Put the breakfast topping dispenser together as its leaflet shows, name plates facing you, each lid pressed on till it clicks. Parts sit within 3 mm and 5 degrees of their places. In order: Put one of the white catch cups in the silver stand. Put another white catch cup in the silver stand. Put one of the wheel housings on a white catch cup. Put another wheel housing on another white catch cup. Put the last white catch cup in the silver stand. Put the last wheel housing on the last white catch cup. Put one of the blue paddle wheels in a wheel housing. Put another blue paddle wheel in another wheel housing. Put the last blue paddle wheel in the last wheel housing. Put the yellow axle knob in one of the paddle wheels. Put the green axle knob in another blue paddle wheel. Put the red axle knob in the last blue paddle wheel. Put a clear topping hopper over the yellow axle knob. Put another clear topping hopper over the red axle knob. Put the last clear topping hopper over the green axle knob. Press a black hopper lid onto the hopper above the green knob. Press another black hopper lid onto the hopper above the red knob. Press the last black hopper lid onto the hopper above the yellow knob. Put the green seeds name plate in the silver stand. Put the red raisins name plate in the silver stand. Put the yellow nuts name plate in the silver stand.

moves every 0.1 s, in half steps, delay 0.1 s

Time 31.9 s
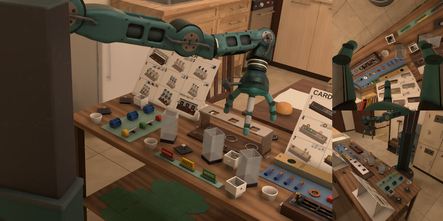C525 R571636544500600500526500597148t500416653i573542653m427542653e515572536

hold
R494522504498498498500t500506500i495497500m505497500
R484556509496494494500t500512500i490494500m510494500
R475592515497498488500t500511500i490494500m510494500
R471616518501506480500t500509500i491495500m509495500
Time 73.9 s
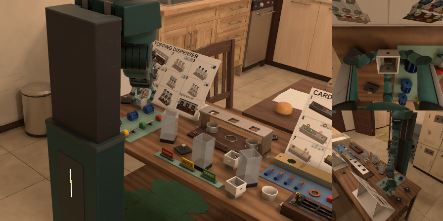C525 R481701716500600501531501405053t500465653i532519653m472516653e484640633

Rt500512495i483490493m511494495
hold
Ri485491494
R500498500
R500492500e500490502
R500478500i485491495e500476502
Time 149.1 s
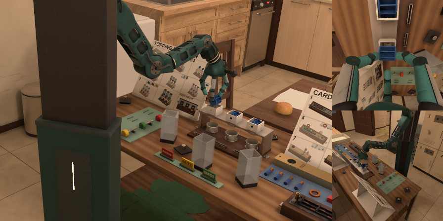C525 R559668662501600501405501468049t500470653i525515653m467519652e491620615

R502512500
R500520500
R498522500
R498524500
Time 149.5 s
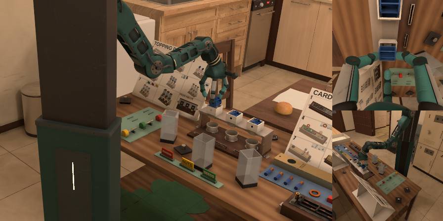C525 R559671662500600500406500466049t500470653i525515653m467519652e491620615

R500524500
R500522500
R500512500
hold
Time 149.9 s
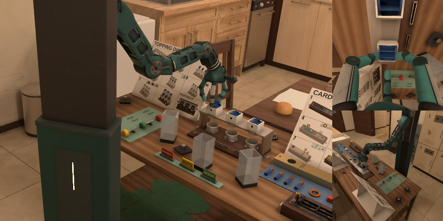C525 R559675662500600500406500466049t500470653i525515653m467519652e491621615

Rt500501499i498499499
Rt500502499i497498498
Rt500490499i506503499
Rt500490499i507504499
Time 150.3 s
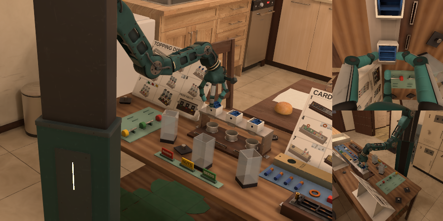C525 R559675662500600500406500466051t500467653i526515653m467519652e490621614

Rt500490499i508505500
Rt500495500i506504501
Rt500500501i502501500
Rt500503501
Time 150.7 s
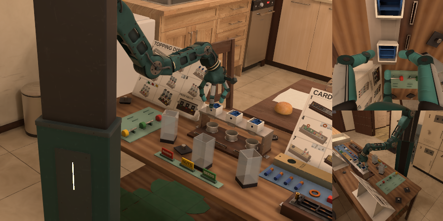C525 R559675662500600500406500466063t500458652i534520653m467519652e490621614

hold
hold
hold
hold
R500484500
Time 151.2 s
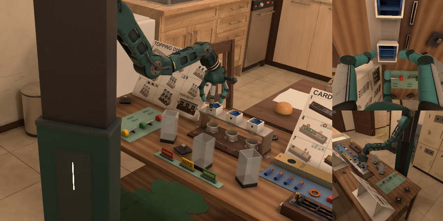C525 R559675662500600500406500466061t500461653i533519652m467519652e490621614

R500470500
R502474500
R500490500
hold
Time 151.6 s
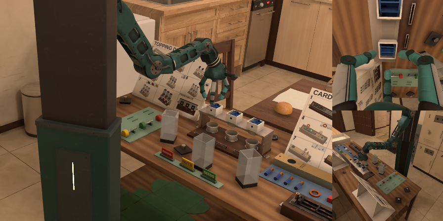C525 R559671662500600500406500466061t500461653i533519652m467519652e491620615

hold
Rt500506500i495497502m505497500
hold
Ri495497502
Ri493496500
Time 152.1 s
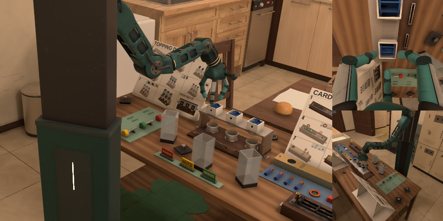C525 R559671662500600500406500466052t500466653i530517654m471517652e491620615

Ri492495499
Ri492495499
Ri492495499
Ri493496499
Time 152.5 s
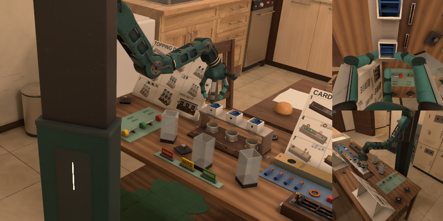C525 R559671662500600500406500466044t500467653i521512654m472516652e491620615

hold
hold
R462496492502506498500
R421490486504510494500
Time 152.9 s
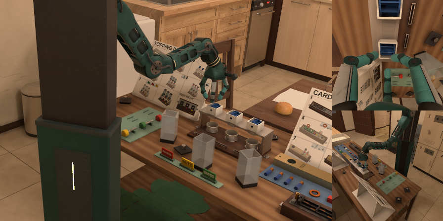C525 R558671662500600500406500466040t500467653i516509653m472516652e489622614

R389490478506512494500
R375488474506514496500
R368494473504514498500
R370500473504514498500
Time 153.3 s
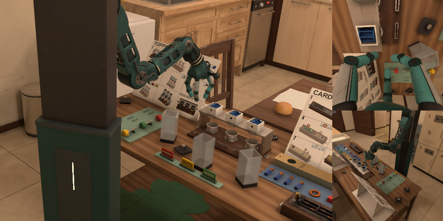C525 R535668658505600504403506475039t500467653i516509653m472516652e470631603

R370506471502516500500
R370512469502516502500
R372518467504518502500
R372526465504518500500
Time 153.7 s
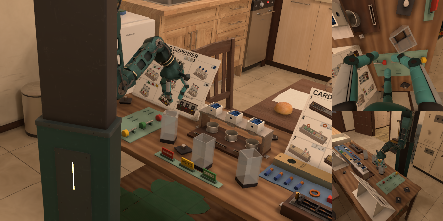C525 R509670652507600506401508486039t500467653i516509653m472516652e456635589

R376534464502520502500
R380542464502520502500
R386554464504522504500
R392566464504524504500
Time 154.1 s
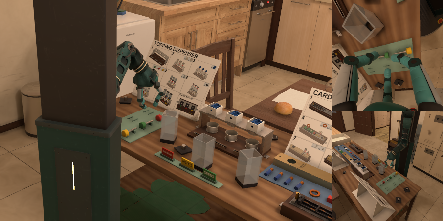C525 R484677645509599508400509500039t500467653i516509653m472516652e453634575

R410578469502524504500
R431586474500524504500
R459578484500518506500
R484558495500510506500
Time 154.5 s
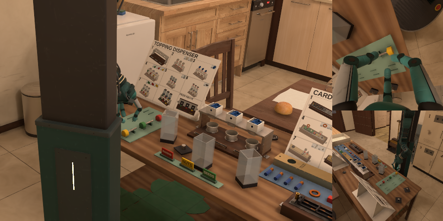C525 R467693639509599508402507518039t500467653i516509653m472516652e456634572

R496530500
R500510500498502502500
hold
R500500500500500500500
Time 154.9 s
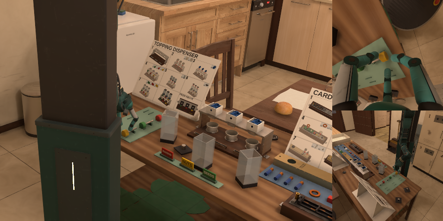C525 R466699638507599508402505521039t500467653i516509653m472516652e456634573

hold
R500502500
R502516502
R504530502
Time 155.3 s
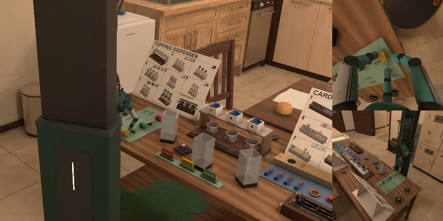C525 R466699638507599508402505520039t500467653i516509653m472516652e456634573

R504536504
R502532504
R500520502
hold
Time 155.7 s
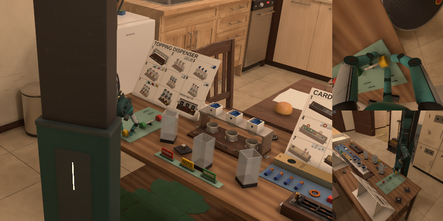C525 R466706639507599508402505521039t500467653i516509653m472516652e455634575

hold
hold
Rt500507500i498499500m505497500
Rt500512500m509495500
Rt500513500i498499500m510494500
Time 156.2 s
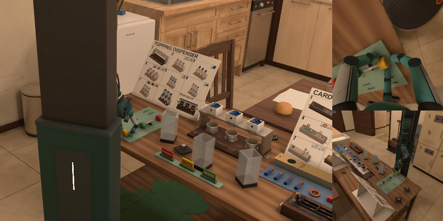C525 R466706639507599508402505520035t500470653i515509653m474515652e455634575

Rt500512500m510494500
Rt500504498i496498498m504498498
Rt500510494i488493493m512493493
R500502500500498500500t500516491i481489488m520489488
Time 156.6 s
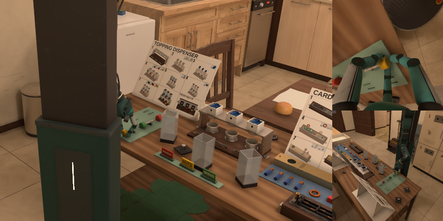C525 R466706639507599508402505521025t500477654i512507652m478513653e455634575

Rt500518491i482490488m522487487
Rt500517492i488493492m521488488
Ri489494493
hold
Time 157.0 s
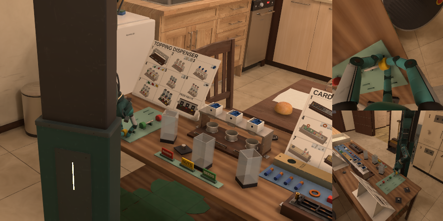C525 R466707639507599508402505520017t500478652i505503648m479512652e455634575

hold
R502470500
R506438498
R526410493502502498500
R549398487
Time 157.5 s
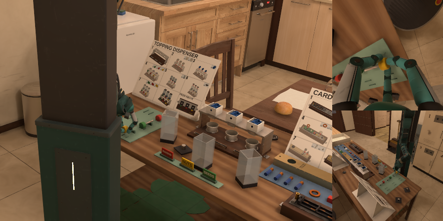C525 R467698639507599508402505520017t500478652i504503648m479512652e455634572

R575400478
R593412473
R604428467500500498500
R612438462m520487488
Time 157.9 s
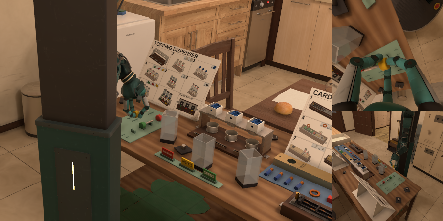C525 R483679634507599509402505521017t500478652i504503648m479512652e450633569

R616452456502502496500m520487488
R620464454m520487488
R622476450m520486489
R625484447m520486489
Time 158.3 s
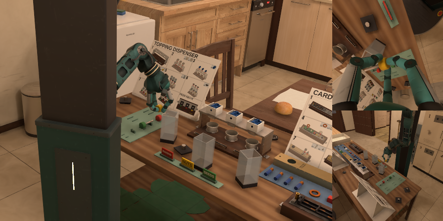C525 R507669625508599510402505521017t500478652i504503648m479512652e445634576

R625492445500500496500m520486489
R625500445m520486489
R625508445i490495494m520486489
R623516448502500496500m520486489
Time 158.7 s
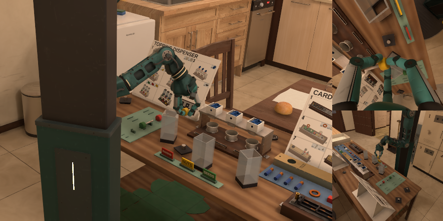C525 R532668613508599511402506521017t500478652i504503648m479512652e456635586

R622522450m520486488
R622528452m520486488
R622536460i490495493m519485488
R621542472i490495493m519485488
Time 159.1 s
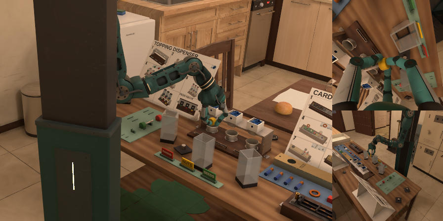C525 R557674603509599512402506521017t500478652i505503648m479512652e474632588

R602538495i490495493m519485488
R581530516t499517492m519485489
R555522527t499517492m519485489
R534512528t499517492i490495494m519485489
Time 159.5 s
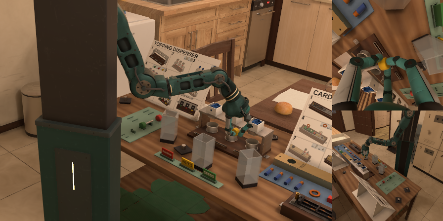C525 R577681603509599511402506521017t500478652i504503648m479512652e490627590

R515504519t499517492i490495494m519485489
R506500508t499517492i490495494m519485489
R502500502502500498500t499517492m519485489
R500500500t499517492m519484488
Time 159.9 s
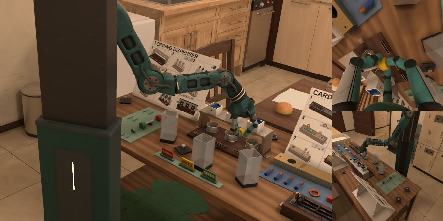C525 R580682606510599511403507521017t500478652i505503648m479512652e492625592

Rt499517492m519484488
Rt499517492m519484489
R502502498500498500500t499517492i490495494m519484489
R506502498500496498500t499517492i490495494m519484488
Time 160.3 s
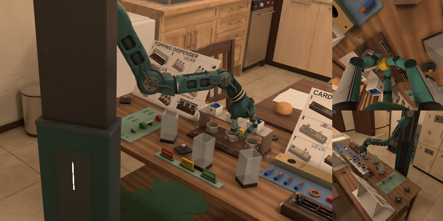C525 R580682606510599512403508521017t500478652i505503648m479512652e492626591

R512502505t499517492i490495494m519484488
R515500515t499517492i490495494m519484488
R517500521t499517492i490495494m519484488
R519500523t499517492i490495494m519484488
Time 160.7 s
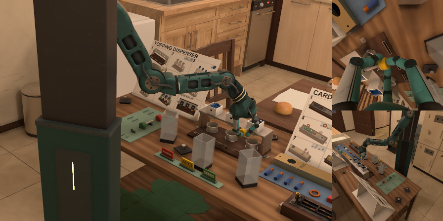C525 R583682608511599512402508519017t500478652i505503648m479512652e495624592

R519500523t499517492i490495494m519484488
R519498521t499517492i491495494m519484488
R519498521t499517492m519483488
R519498521t499517492i491496494m519483488
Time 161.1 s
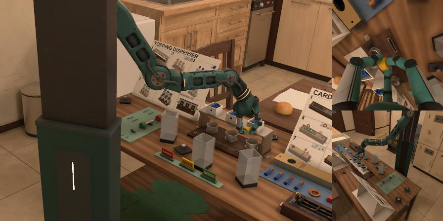C525 R587683612511599512402508519017t500478652i505503648m479512652e500621595

R517500521t499517492i491496494m519483488
R517500519t499517491i491496494m519483487
R511500511t499517492m519483488
Rt499517492i491496495m519483488
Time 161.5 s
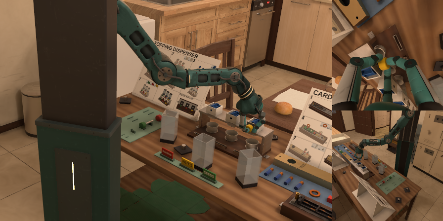C525 R591682616511599512402508519017t500478652i505503648m479512652e504618597

Rt499517492i491496495m518484488
Rt499517492i491496495m518483488
Rt500498499i506503501m501498498
Rt500493499i505503500m496503499
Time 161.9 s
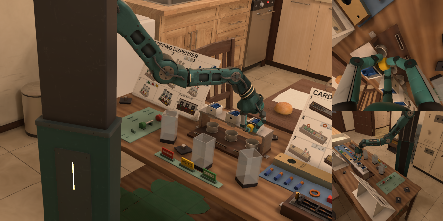C525 R591682616511599512402508519018t500478652i505503648m479512652e504618597

Rt500494498
Rt500494498i505503501m495503499
Rt500493500i508505503m493504501
Rt500495502i506504504m495503502
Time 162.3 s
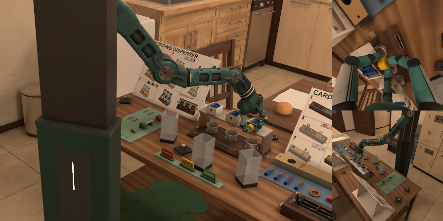C525 R591682616511599512402509519031t500470650i511506648m475514650e504618597

Rt500498502m497502502
hold
hold
hold
R496474496m501500500
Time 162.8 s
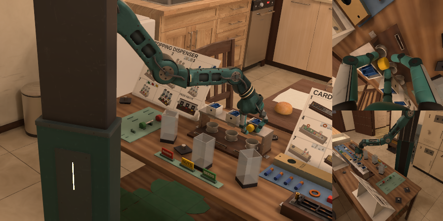C525 R591683616511599512402508519040t500467652i516509652m471517652e503618597

R489450491
R470436494
R446436501500500502500
R417446516
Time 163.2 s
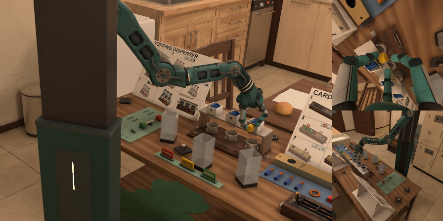C525 R586673615511599512402509520040t500467652i516509652m471517652e497622596

R391458532498500502500
R378474540
R376484542
R376494544498500504500
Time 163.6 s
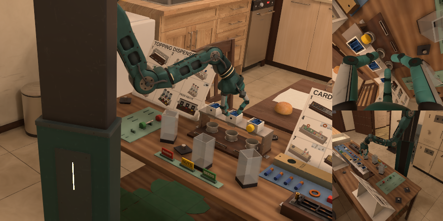C525 R564664622511599512402509520040t500467652i516509652m471517652e480630596

R376498546
R378504548
R378510548
R378514550498500504500
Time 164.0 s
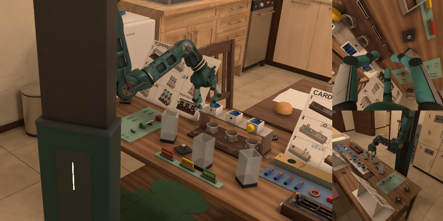C525 R539664631510599511402508520040t500467652i516509652m471517652e464634593

R378518550
R381526552
R383532552498502502500
R387540552
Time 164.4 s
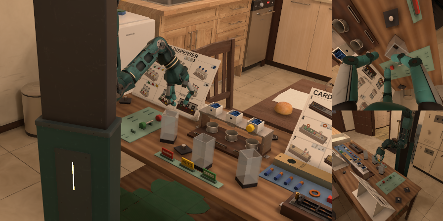C525 R514668642510599510402507520040t500467652i516509652m471517652e456635588

R389548552498500504500
R396562549
R404574549
R426588542498500504500
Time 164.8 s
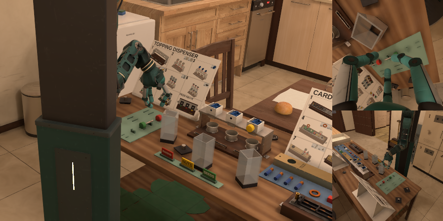C525 R492679652509599508402507520040t500467652i516509652m471517652e454635588

R450596533
R475584521
R493560510
R500530504
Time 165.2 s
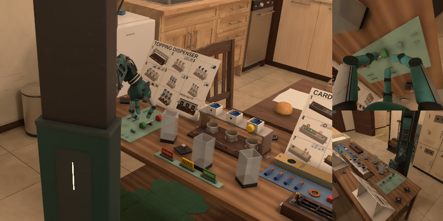C525 R483697658507599507402506520040t500467652i516509652m471517652e454635592

R500512500
hold
hold
R502514500500504500500
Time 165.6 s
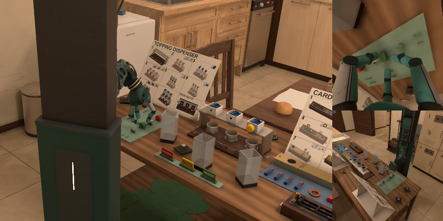C525 R483699658507599507402505520040t500467652i516509652m471517652e454635592

R504528500500508500500
R504534502
R502532502
R500520502
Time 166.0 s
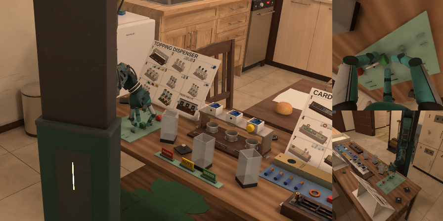C525 R484705658507599507403505524040t500467652i516509652m471517652e455634595

hold
hold
hold
Rt500505500i497499500m505497500
Rt500510500m510495500
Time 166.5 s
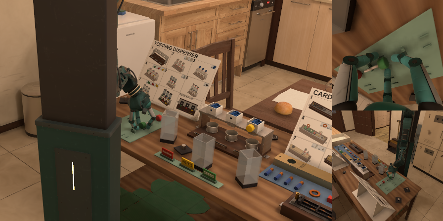C525 R484706658507599507403505524040t500467652i516509652m471517652e455634595

Rt500511500m510494500
Rt500511500m511494500
Rt500501499i497498498m503498498
Rt500507496i489494494m511493494
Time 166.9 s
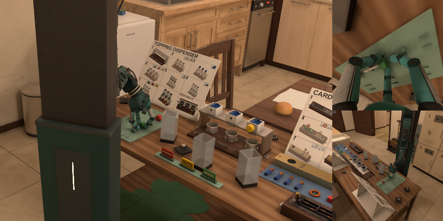C525 R484706659507599507403505524026t500476653i513508652m479512654e455634595

Rt500514492i482490489m519489488
Rt500517492i483490489m520488488
Rt500517493i488493493m520488489
Rt500514494i493496497m517490492
